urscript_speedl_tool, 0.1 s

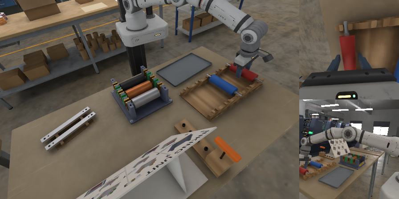R 430 508 625, 21 97 14, -81 25 -52, 56. Base. Camera 552, -7 73 68, 100 9 0

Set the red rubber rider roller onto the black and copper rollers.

speedl(in_tool([0.005, 0.004, 0.002, 0.00, 0.00, 0.00]), a=5)
rq_move(217)
set_base([0.000, 0.000, 0.00])
